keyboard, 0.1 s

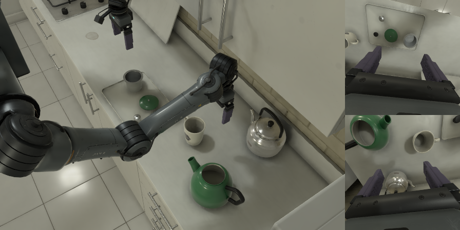R 152 927 756, 0 100 0, -53 0 85, 94. L -197 854 1058, 0 100 0, -53 0 85, 94. Base. Camera 1215, 0 78 62, 100 0 0

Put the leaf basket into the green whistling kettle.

-
